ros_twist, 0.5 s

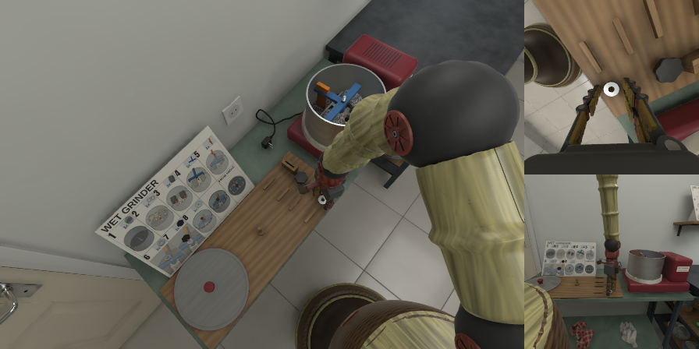R 503 -201 34, 0 0 -100, 95 -32 0, 46. Base. Camera 345 84 951, 36 -18 -91, -63 -77 -10

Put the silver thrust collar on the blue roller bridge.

twist: {linear: {x: 0.001, y: 0.000, z: -0.001}, angular: {x: 0.01, y: 0.00, z: 0.00}}
gripper: {position: 0.020}
cmd_vel: {linear: {x: 0.000, y: 0.000}, angular: {z: 0.000}}
